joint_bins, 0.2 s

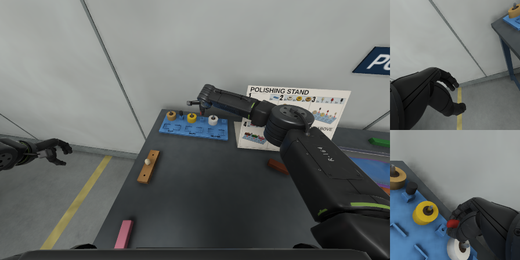R joints 82 12 -93 60 53 -60 61, 687 -41 83, 0 0 -100, 100 -3 0, 13, tips 13 27 104, 20 53 105, 5 53 105, -9 36 47, -18 35 43. L joints 104 112 -106 128 60 -60 41, 373 471 142, 0 0 -100, -95 -32 0, 35, tips 12 -15 104, 20 -63 105, 5 -63 105, -8 -34 56, -18 -33 50. Torso joints 740. Base. Head 0 48. Camera 132 2 559, 67 0 -74, 0 -100 0

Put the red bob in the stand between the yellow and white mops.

127 127 128 126 127 129 128 0 128 128 128 128 128 128 128 128 128 128 128 128 128 128 128 128 128 128 128 128 128 128 111 128 128 128 128 128 128 128 128 128 128 128 128 128 128 128 128 128 128 128 128 128
